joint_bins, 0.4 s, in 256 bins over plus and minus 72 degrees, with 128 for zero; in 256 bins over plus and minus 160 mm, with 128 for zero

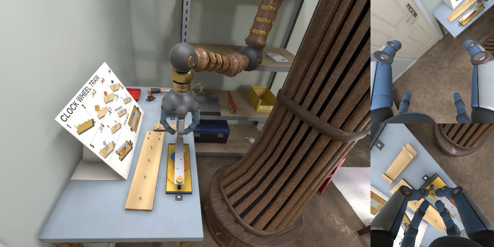R joints 17 3 -39 104 2 -107 -50, 521 -73 106, 0 0 -100, 29 96 0, 29, tips 0 -25 179, 24 -1 179, 0 24 179, -25 0 179. L joints 101 50 -46 132 83 -115 86, 427 566 582, 49 -16 -86, -27 -96 2, 195, tips 0 110 179, 110 0 179, 0 -110 179, -110 0 179. Torso joints 575. Camera 720 447 575, -31 -73 -61, -94 35 6

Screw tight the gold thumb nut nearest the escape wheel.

130 128 126 127 128 128 56 39 128 128 128 128 128 128 128 128 128 128 128 128 128 128 128 128 128 128 128 255 128 128 128 128 128 128 128 128 128 128 128 128 128
